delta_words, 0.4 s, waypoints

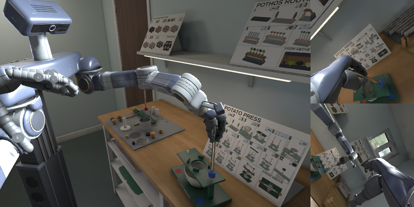R -194 136 309, 70 71 10, 49 -58 66, 96, tips 15 -12 123, 21 106 124, 4 106 125, -13 107 122, -28 104 102. L 186 372 588, 1 100 3, -85 3 -52, 2, tips 16 -38 124, 24 -54 125, 6 -57 126, -10 -43 56, -22 -42 51. Base. Camera 675, -2 37 93, 100 6 0

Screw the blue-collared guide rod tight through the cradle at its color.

R away 1 tipaway 0 L right 1 down 2 tipaway 0 close 2t501486495i499505498m499510495r500501500l500500500 B500500500
